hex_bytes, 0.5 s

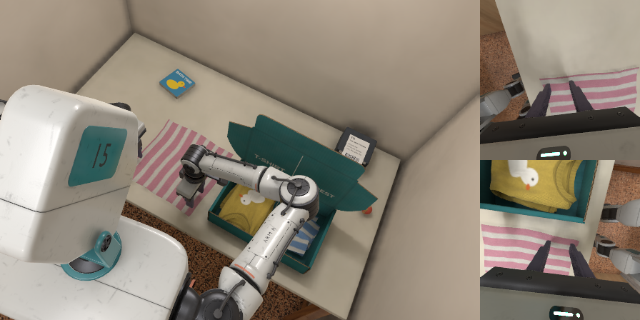R -24 1134 465, 0 100 0, -49 0 -87, 49. L -234 1134 583, 0 100 0, 49 0 87, 48. Base. Camera 1179, 9 88 47, 99 -11 0

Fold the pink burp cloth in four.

7FF4937C28008008009E979CB597C17F68067F7A02800800800
